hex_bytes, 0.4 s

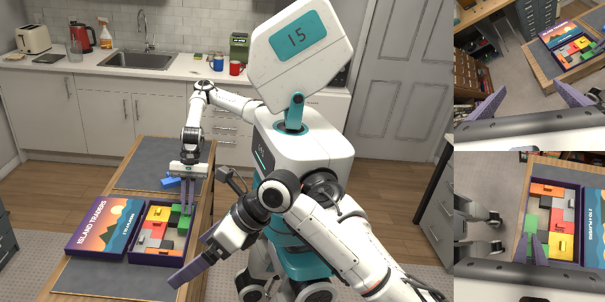R -100 783 896, -3 92 -40, -100 0 7, 11. L -44 553 484, -58 81 12, 37 13 92, 128. Base. Camera 854, 3 51 86, 100 -5 0

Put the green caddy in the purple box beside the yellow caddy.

7D080386C800800800FF9800800800800800800000800800800
